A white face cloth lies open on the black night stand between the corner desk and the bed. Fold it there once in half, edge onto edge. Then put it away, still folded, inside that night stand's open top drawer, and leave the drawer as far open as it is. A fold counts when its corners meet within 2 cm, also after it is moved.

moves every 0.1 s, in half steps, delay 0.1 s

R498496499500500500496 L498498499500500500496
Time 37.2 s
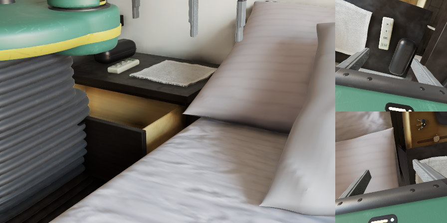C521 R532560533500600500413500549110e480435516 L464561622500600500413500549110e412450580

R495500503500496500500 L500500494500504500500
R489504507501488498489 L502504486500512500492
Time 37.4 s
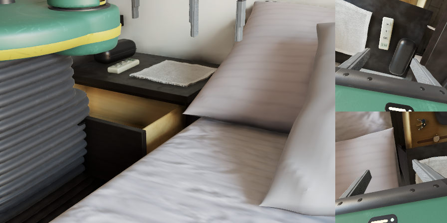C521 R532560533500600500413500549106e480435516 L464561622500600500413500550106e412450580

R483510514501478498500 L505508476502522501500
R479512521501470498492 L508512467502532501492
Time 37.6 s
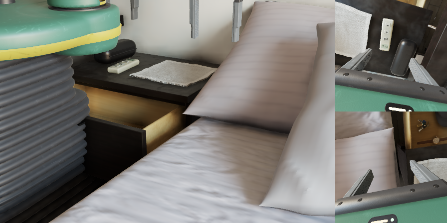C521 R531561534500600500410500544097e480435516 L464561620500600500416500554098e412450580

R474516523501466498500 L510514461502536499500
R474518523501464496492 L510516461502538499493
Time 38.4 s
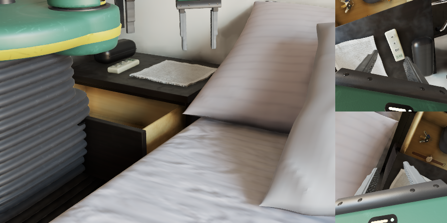C521 R522569544503600501400503492064e481436520 L469569605500600504456497590068e415450576

R476516524501462496500 L511514464502538501500e505506506
R474516523501462498492 L509514463502538501492e507508504
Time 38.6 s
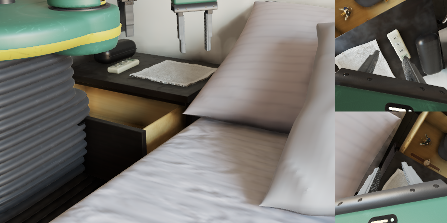C521 R520571546504600502402505479056e482437521 L471571601501600504469496595061e415451577

R476518524501464498500 L509514463502538501500
R476518524502464499492 L511514464502538499493
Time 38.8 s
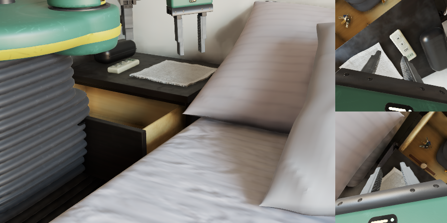C521 R517573549504600503406505466048e482438522 L472573597501600505483495598053e415451577

R476518524502462499500 L512514462502538499500e510510503
R475520522501462496492 L509516463502538501493e508512509
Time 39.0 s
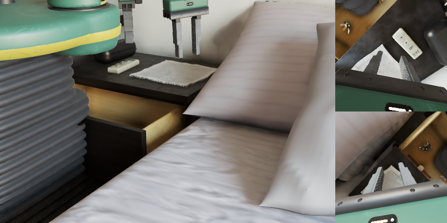C521 R515576552504600504412506453040e483439524 L473574593502600506497494600046e416452577

R476524524501464496500 L509518463502538501500e510514509
R477526527501464498496 L511518464502538501493e513514506
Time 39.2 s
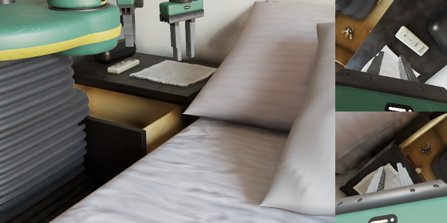C521 R512578554505600505419507442032e484440525 L474576589502600506511494599039e417453577

R482536524501464498500 L511520466502538501500e515516507
R489548522501464496500 L512524466502538501496e516520509
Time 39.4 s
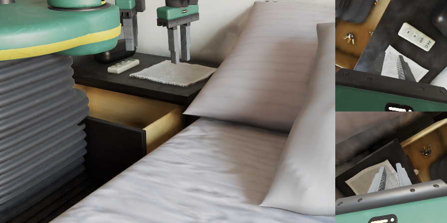C521 R510582557505600505427507432028e486441528 L476579585503600507524493597032e418454578

R494552519501470498500 L510536474502538499500e519528512
R498546512501478498500 L511548485502536499500e524536511
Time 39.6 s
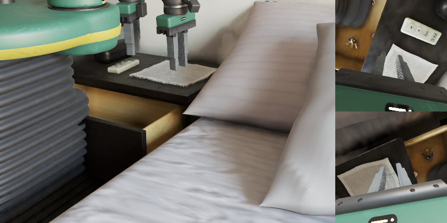C521 R510588559505600506437508423028e488445533 L477582582503600507538492592028e420456579

R500530506502488499500 L508552494500532500500e526538512
R499512502 L505546504500524500500e522534511
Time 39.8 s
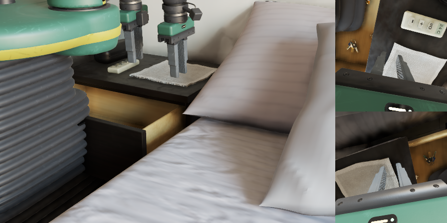C521 R510593560505600507443508418028e492450537 L479589581504600507552492585028e424462581

L500530506501514498500e514522509
Le505510504
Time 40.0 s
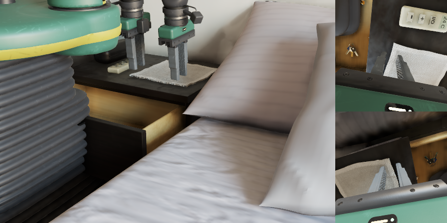C521 R510594561505600507443509418028e493450537 L479593582504600507556492582028e425464581

hold
hold
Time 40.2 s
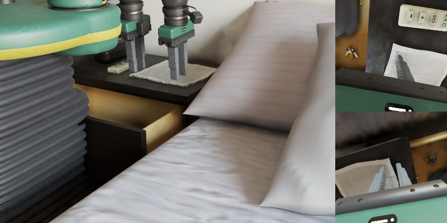C521 R510593561505600507443509418028e493450538 L479593582505600507557491582028e426465581

hold
L498498499
hold
R498494499
hold
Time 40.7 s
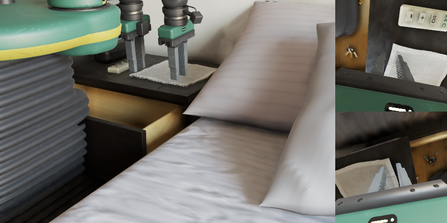C521 R510593561505600507443509418028e493450537 L479593582505600507557491582028e425465581

hold
hold
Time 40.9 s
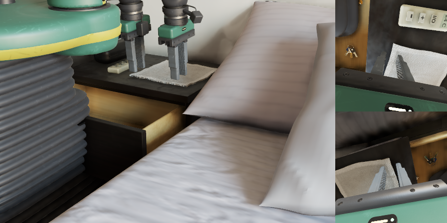C521 R510593561505600507443509418028e492450537 L479593582505600507557491582028e426465581

R498498501 L500498500
R497502503 L499502502
R496506505 L501506502
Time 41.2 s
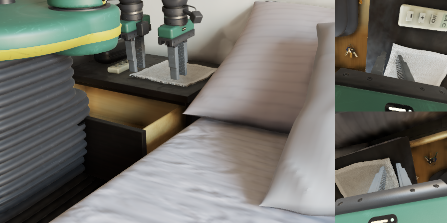C521 R510593561505600507443509418028e492450537 L479593582506600507557491582028e426465581

R496506505 L501506504
R498506506 L501506504
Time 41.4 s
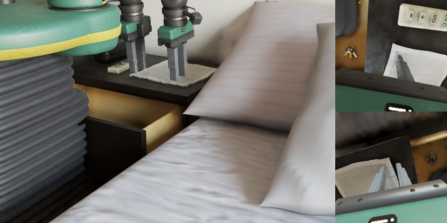C521 R509594561505600507443509418028e493451538 L480594582505600507557491582028e426466582

R498506506 L501506504
R496508505 L499506502
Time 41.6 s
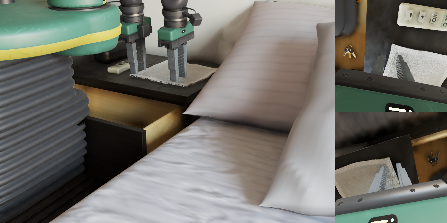C521 R510595562505600507443509418028e493452539 L480595583505600507557491582028e426466582

R497508503 L500508500e504512507
R498508501 L498508499e503514509
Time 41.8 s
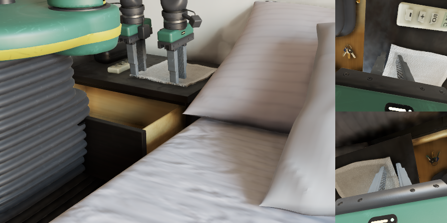C521 R509597562505600507443509418028e493453541 L480597583505600507557491582028e427468583

R498508499 L498508499
R498508499 L498508499
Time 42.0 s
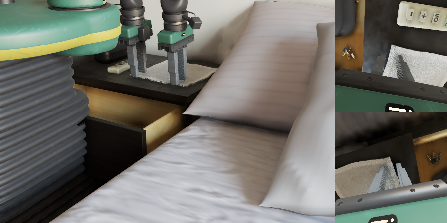C521 R509598563505600507443509418028e493454541 L480598583505600507557491582028e427468583

R498508499 L498508499
R498508499 L498508499
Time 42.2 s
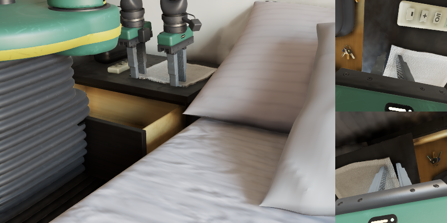C521 R509599563505600507443509418028e494455542 L480599583505600507557491582028e427469583

R500508500 L498510499
R498508499 L498510499
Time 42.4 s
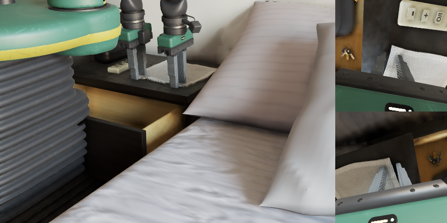C521 R509600563505600507443509418028e494456543 L480600583506600507557491582028e428470583

R498496499 L498498499
hold
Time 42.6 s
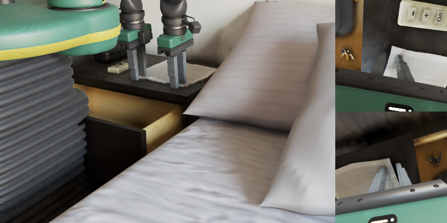C521 R509600563505600508443509418028e495456543 L480600583506600507557491582028e428470583

hold
R498498499
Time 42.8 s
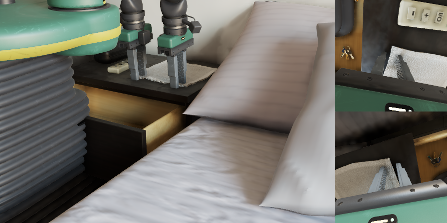C521 R509600563505600507443509418028e494456543 L480600583505600507557491582028e428470583

hold
L498498499
hold
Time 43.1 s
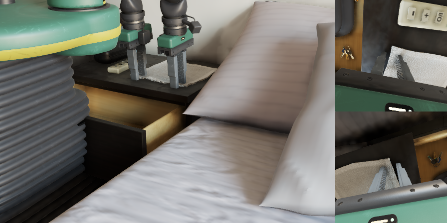C521 R509600563505600507443509418028e494456543 L480600583506600507557491582028e428470583

R499498502 L499498502
R503500505500500500494 L501500504500500500494
R503500505 L503500505
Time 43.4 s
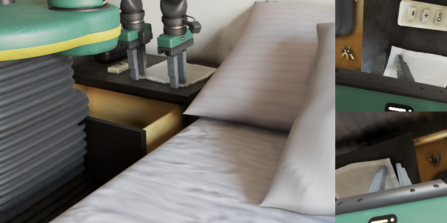C521 R509600563505600507443509418027e495456543 L480600583506600507557491582028e428470583

R503500505500500500490 L504500507500500500488
R504500507 L504500507
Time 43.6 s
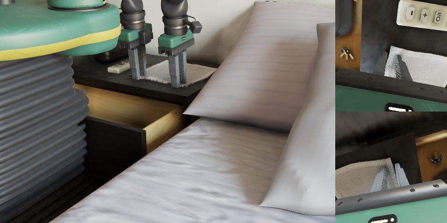C521 R510600563505600507443509418022e495456543 L480600584505600507557491582022e428471583

R504500507498500499493 L505500510500500500492
R504500507498500499494 L504500507500500500492
